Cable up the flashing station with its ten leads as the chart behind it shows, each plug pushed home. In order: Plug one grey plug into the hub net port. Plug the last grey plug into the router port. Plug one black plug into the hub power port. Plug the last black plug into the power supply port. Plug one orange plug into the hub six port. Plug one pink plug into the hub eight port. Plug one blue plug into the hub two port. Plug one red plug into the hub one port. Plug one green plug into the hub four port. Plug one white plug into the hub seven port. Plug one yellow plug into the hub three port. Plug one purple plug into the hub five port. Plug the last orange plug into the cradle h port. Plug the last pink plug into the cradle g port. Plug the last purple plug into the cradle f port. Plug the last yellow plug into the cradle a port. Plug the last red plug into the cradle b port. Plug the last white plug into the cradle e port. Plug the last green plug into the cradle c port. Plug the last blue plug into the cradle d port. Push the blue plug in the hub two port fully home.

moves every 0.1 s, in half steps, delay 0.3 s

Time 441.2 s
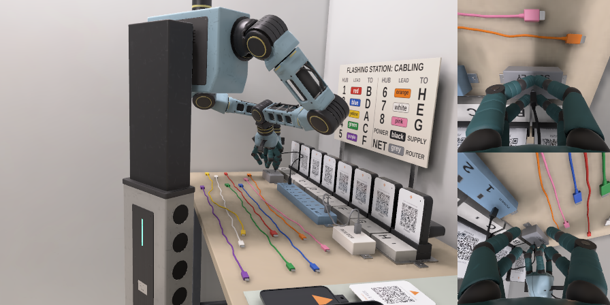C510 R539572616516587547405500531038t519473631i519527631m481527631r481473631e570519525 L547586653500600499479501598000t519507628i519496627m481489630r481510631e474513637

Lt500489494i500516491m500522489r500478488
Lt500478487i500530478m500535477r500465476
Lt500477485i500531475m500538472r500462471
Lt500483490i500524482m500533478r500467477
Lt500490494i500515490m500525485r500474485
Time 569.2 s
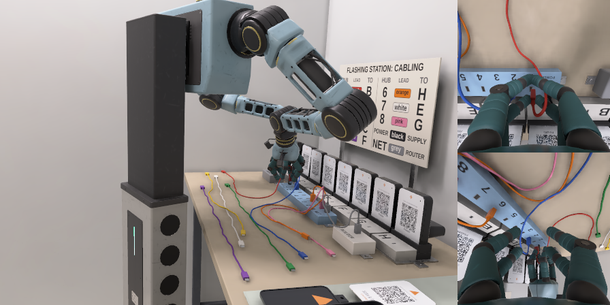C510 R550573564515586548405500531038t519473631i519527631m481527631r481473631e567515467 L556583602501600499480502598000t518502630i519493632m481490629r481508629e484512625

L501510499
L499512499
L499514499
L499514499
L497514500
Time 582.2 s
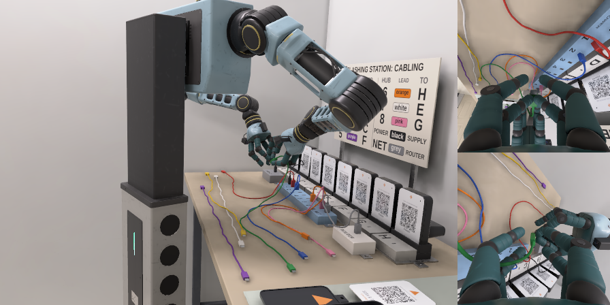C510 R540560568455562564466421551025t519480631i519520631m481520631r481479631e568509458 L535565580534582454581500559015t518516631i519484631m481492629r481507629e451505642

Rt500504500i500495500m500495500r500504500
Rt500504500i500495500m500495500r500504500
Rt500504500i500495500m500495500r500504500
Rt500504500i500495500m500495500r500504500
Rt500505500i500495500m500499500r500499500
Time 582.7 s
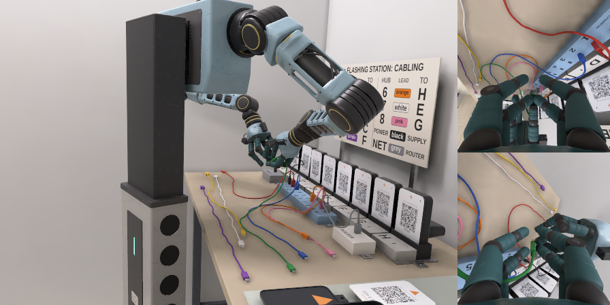C510 R537562569455561565466421551011t519486631i519513631m481513631r481486631e567510459 L535565580534582454581500559015t518516631i519484631m481492629r481508629e451505642

Rt500505500i500495500m500500499r500499500
Rt500505500i500495500m500500499
Rt500505500i500495500
Rt500506500i500494499
Rt500505499i500495499r500501500
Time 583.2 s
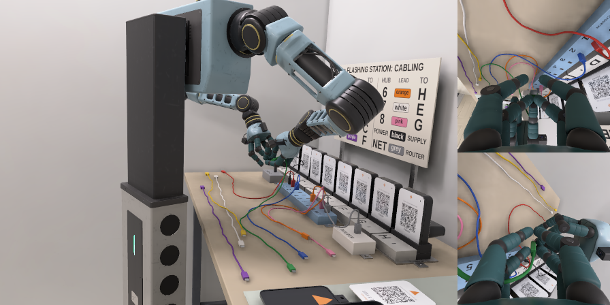C510 R537562569455561565466421551000t519493631i519507631m481511631r481487631e567510458 L535565580534582454581500559015t518516631i519484631m481492629r481508629e451505642

Rt500509495i500485492m500488495r500513495
Rt500519489i500470482m500474486r500527486
Rt500527481i500459468m500463474r500538474
Rt500528480i500458465m500461471r500539471
hold
Rm500462471
Ri500458464
Lm500508496r500492496
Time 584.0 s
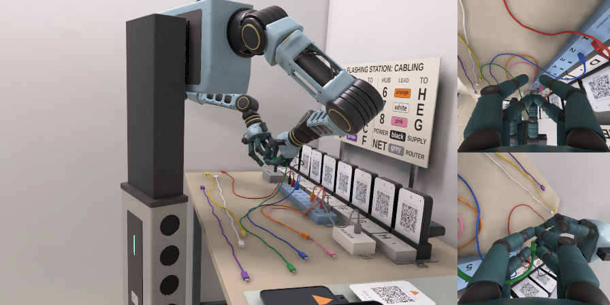C510 R537562569455561565466421551000t519497631i519506632m481508630r481490631e567510459 L535565580534582454581500559015t518516631i519484631m481492629r481508629e451505642

Lm500499500r500499500
Lt500502500i500498500m500498500r500502500
Lt500505500i500495500m500495500r500505500
Lt500511500i500489500m500486501r500515501
Lt500510500i500490500m500484502r500517502
Lm500486501
Lm500492501r500508501
Lr500504500
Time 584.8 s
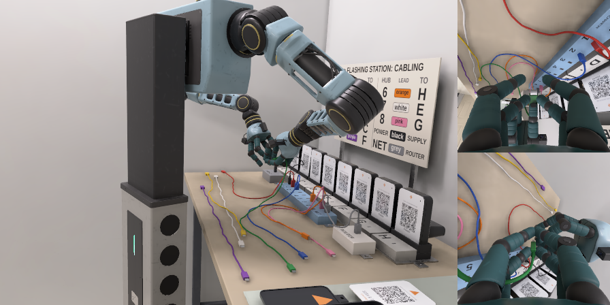C510 R537562569455561565466421551000t519497631i519506632m481508630r481490631e567510458 L535565580534582454581500559028t518523631i519478631m481484630r481516630e451505642

Li500499500m500498501r500503500
L497496500
L493494504m500499500
L488488513
L482482522
R500498500497502497500 L480480530
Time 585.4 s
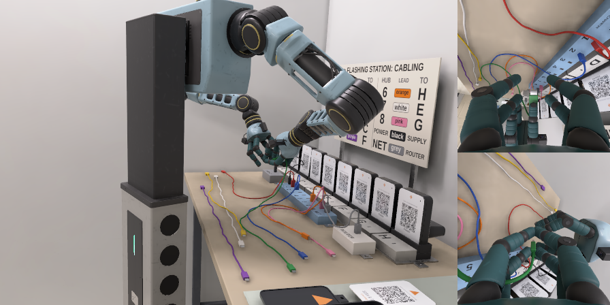C510 R537562569455561565466421551000t519497631i519506632m481508630r481490631e567510458 L535565580534582454581500559038t518527631i519473631m481473631r481527631e451505642

R503498500491504495500 L483482539
R510498501483508492500e513496515 L497498550501496501500
R518500501473512488500 L516520562504492504500
R526500502463516484500 L534540572506490505500
R530498503458518480500 L545554578507488507500
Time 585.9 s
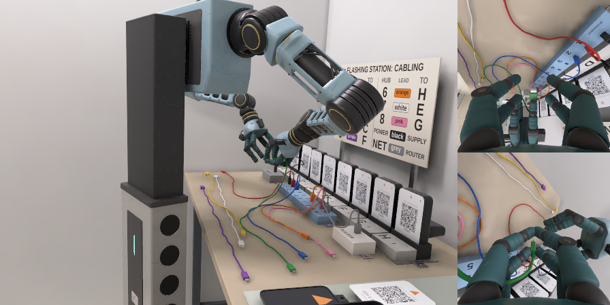C510 R537562569456562565466422552000t519497631i519506632m481508630r481490631e567510459 L532562585534582454581500559038t518527631i519473631m481473631r481527631e446501643

R531498505457520479500 L545554575509488505500
R530498503457520479500 L539544561509490505500
R530498503457520479500 L525530543507492504500
R530498503455520480500
R530498503455520480500
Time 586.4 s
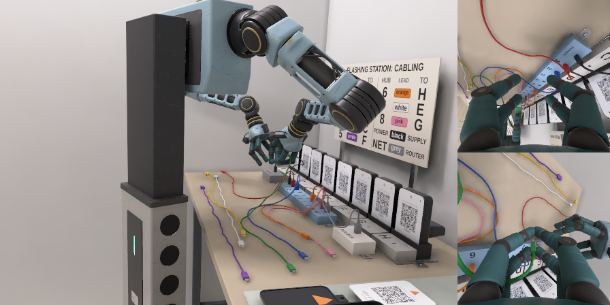C510 R542562569469580551465440572000t519497631i519506632m481508630r481490631e570511465 L538569599533585459577501564038t518527631i519473631m481473631r481527631e449502643

R530498503455520480500
R528500505455518480500
R528502505455518480500
R528514505460516482500t500524483i500461468m500465474r500536474
R528536502466514484500t500519488i500468477m500471482r500529482
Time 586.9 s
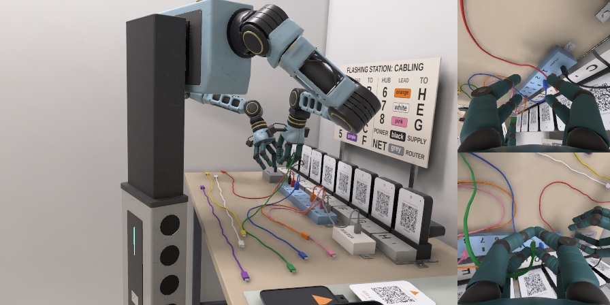C510 R549563569486595528470469590000t519497631i519506632m481508630r481490631e573512479 L542573604533587462575500566038t518527631i519473631m481473631r481527631e452503643

R527562501476510488500t500512492i500477485m500479489r500521489
R527582501t500506496i500486492m500488495r500512495
R526584502t500507496i500485492r500513495
R524570503t500518489i500471480m500473483r500528483
R520548502t500528481i500460466m500461470r500540470
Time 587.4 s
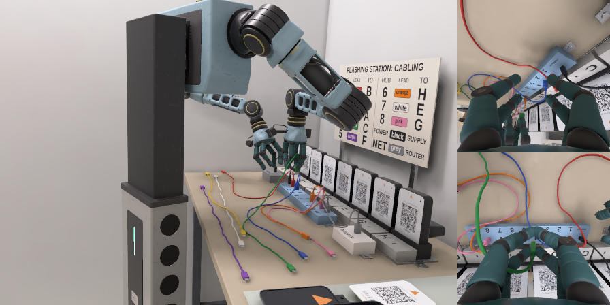C510 R556568570499600502479497598000t519496630i519506632m481508630r481490631e573513493 L542573604533587463575500567038t518527631i519473631m481473631r481527631e452503643

R514528502i500460466
R507514501t500527482i500460466
R504506501
hold
Rt500527483i500459466
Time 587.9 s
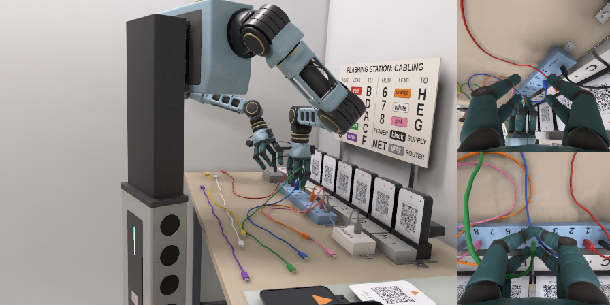C510 R560581570500600500480500598000t519496629i519505631m481508630r481490631e571515495 L542573604533587463575500567038t518527631i519473631m481473631r481527631e452503643

R500500497
hold
hold
Ri500458465
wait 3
L500500497
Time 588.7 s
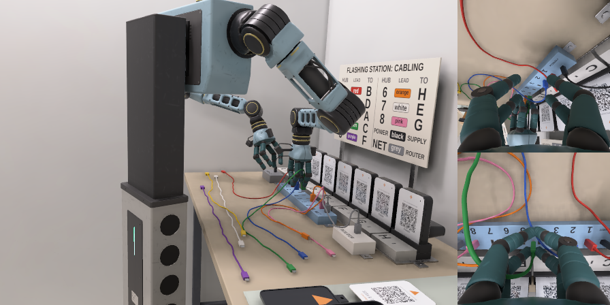C510 R561582571500600500480500598000t519497630i519506632m481508630r481490631e570516495 L542573604533587463575500567038t518527631i519473631m481473631r481527631e452503643

hold
hold
L500498497
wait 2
R499500499
R499500501
R502502504
R502502507
R505504510500498500500
R505504510
R505504510
R505504510
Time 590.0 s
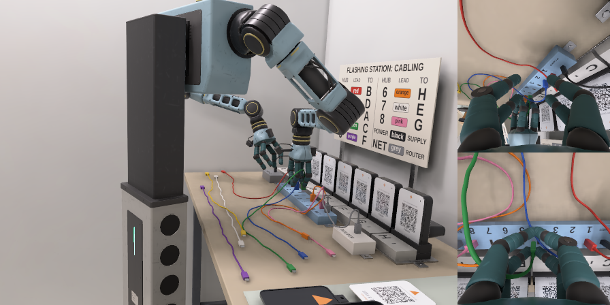C510 R561582571500600500480500598000t519497630i519506632m481508630r481490631e570516496 L542573604533587463575500567038t518527631i519473631m481473631r481527631e452503643

R505504510499500501500
R504506507
R503508506
R501510501
R500512500
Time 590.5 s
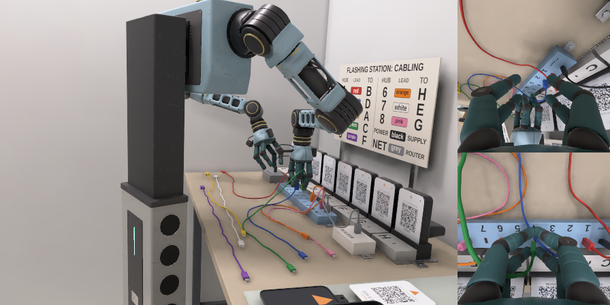C510 R562583574500600500479500598000t519497630i519506632m481508630r481490631e570516499 L542573604533587463575500567038t518527631i519473631m481473631r481527631e452503643

R499512499
R499514499
R499514499
R499514499
R499516499
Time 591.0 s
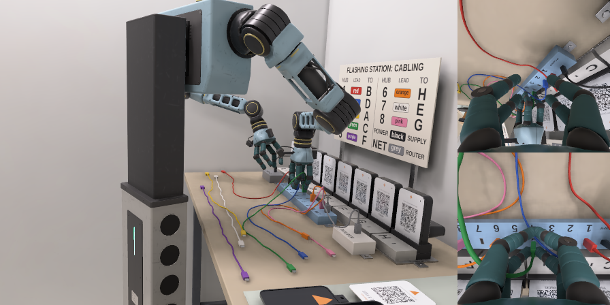C510 R563585575499600499479501598000t519497630i519506632m481508630r481490631e569516500 L542573604533587463575500567038t518527631i519473631m481473631r481527631e452503643

R500518497 L500500500
R500520497
R500522497
R500520497
R500516497
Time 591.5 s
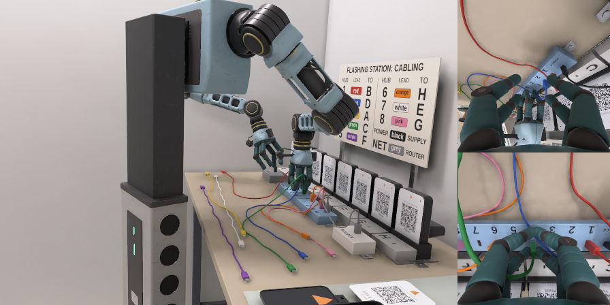C510 R563587575500600499479501598000t519497630i519506632m481508630r481490631e568517500 L542573604533587463575500567038t518527631i519473631m481473631r481527631e452503643

hold
hold
hold
R499508499500498503500t500523485i500462470m500466475r500535475 L496482504
R499500499t500505495i500483488m500485490r500517490 L489462512
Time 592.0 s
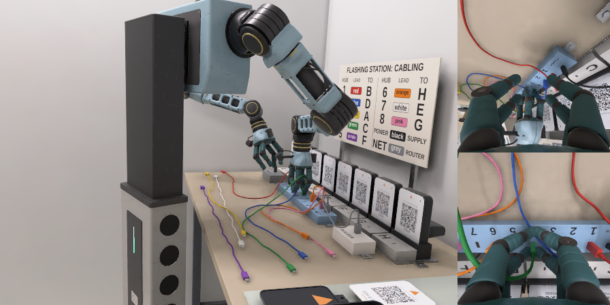C510 R563588575501600500479501598000t519497630i519506632m481508630r481490631e568517501 L542573604533587463575500567038t518527631i519473631m481473631r481527631e453503642

Rt500484501i500511498m500510500r500492499 L474446528504504501500
R499500499t500480501i500522499m500520501r500483500 L456446541510510504500
Rt500479502m500522502r500481501 L435470557519518509500e460452520
Rm500520501 L420498571526524513500
Rm500514500r500495501 L411522578532528516500
Rm500510499 L407536582533532517500
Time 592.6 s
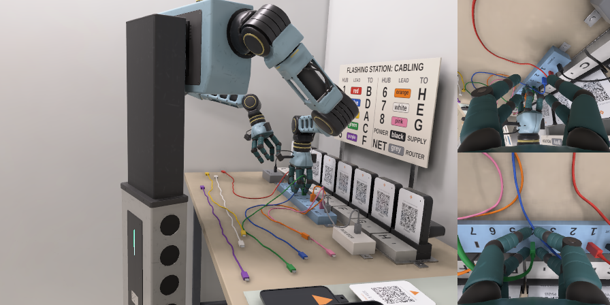C510 R563589575500600499478500598011t519485630i519512630m481514630r481484630e568517500 L539567608532588464576499565038t518527631i519473631m481473631r481527631e448499645

Rm500505500 L404540585536532517500
R500498497m500501500r500501500 L401540585536532520500
R500494497m500498500 L400530587537532519500
R500486497m500497500 L398520588537534519500
R499470499m500494500 L395510591537534519500
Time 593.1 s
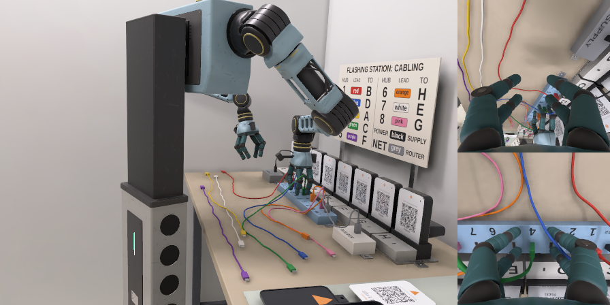C510 R563588575499600499478500598039t519473631i519528631m481535631r481472631e568517500 L522570624519596478587495550038t518527631i519473631m481473631r481527631e440492647

R497452497m500494500 L395506591537532519500
R491430497e520480497 L401516585536530517500
R487412493m500497500e523476496 L409530577532526516500
R481396491e525472494 L431546556524520512500
R478388488503498503500 L453552533516514509500
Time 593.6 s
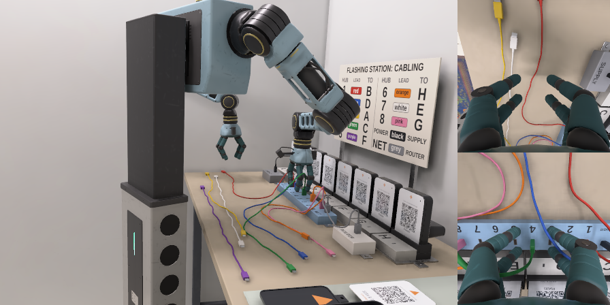C510 R563584575499600500478500598039t519473631i519528631m481531631r481472631e569516500 L501574643505600500596495528038t518527631i519473631m481473631r481527631e430486646

R479400478510494507500 L478548509
R483420468520488511500 L490538496506504503500
R489444457530484515500 L497524492
R493460449536480517500
R495470446539478520500
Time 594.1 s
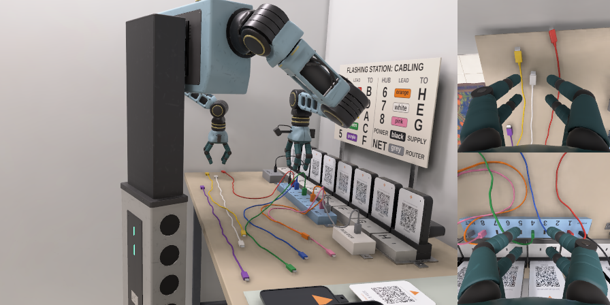C510 R559565574499600502477498597039t519472631i519528631m481528631r481472631e574511497 L488582655498599516599500514038t518527631i519473631m481473631r481527631e426485645

R495474446539478520500
R497474448540478521500 L498500496
R497476448542478520500
R497476448542478520500
R495476449542478520500
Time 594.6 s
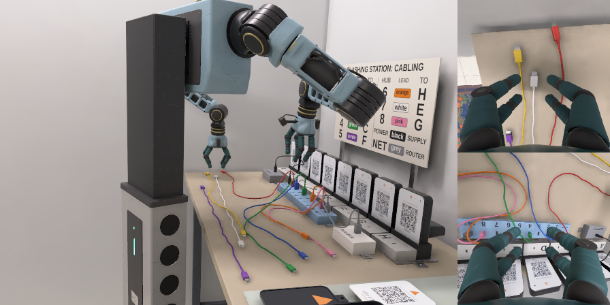C510 R557556565486596524467472590039t519472631i519528631m481528631r481472631e576508476 L488586654498599517599500513038t518527631i519473631m481473631r481527631e427486645

R495476449542478520500
R497478451540478518500
R499480460534482516500
R500484470526486513500
R501490482517492508500
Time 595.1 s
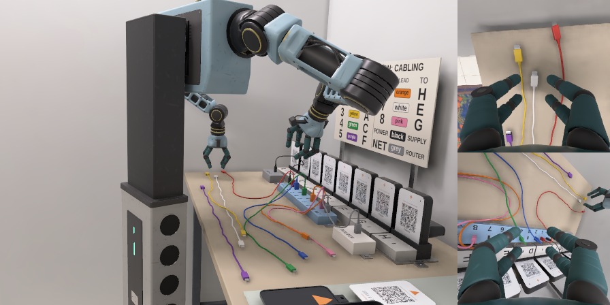C510 R556551556469583547460444572039t519472631i519528631m481528631r481472631e572499454 L488586653498599517599500513038t518527631i519473631m481473631r481527631e427487645

L500500500
hold
hold
hold
hold
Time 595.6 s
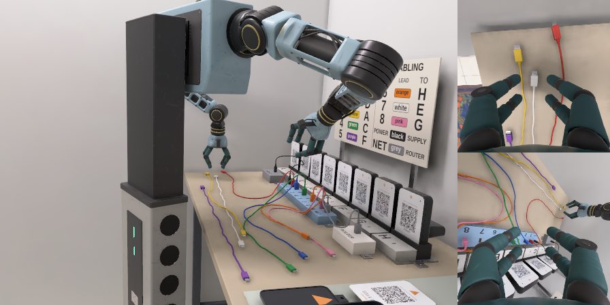C510 R556547550458571557459429557039t519472631i519528631m481528631r481472631e569492445 L488586653498599517599500513038t518527631i519473631m481473631r481527631e427487645

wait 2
L497502503t500489500i500511500m500510500r500489500
L497508509t500496499i500506499m500506499r500494499
L498514514500502500500t500487496i500521494m500520494r500480494
L498520520t500495500i500505500m500505500r500495500
L497524524500504500500t500498501i500503501
L497528527t500500503m500498503r500502503
